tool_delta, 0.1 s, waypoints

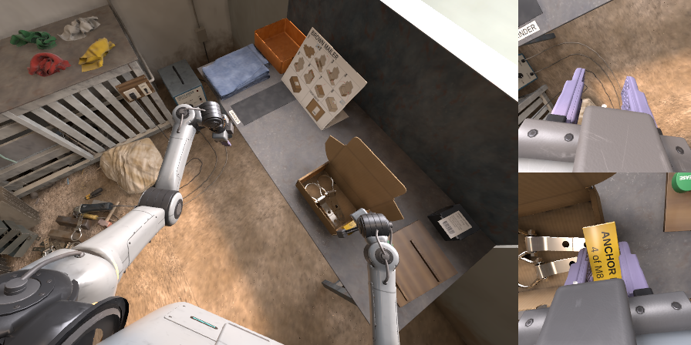R 395 793 101, 29 94 18, 51 1 -86, 35. L -137 743 449, 11 98 18, -2 18 -98, 48. Base. Camera 1730, 0 93 36, 100 0 0

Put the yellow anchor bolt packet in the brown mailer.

R502424499499500504490 L500500501500501500500 B500500500
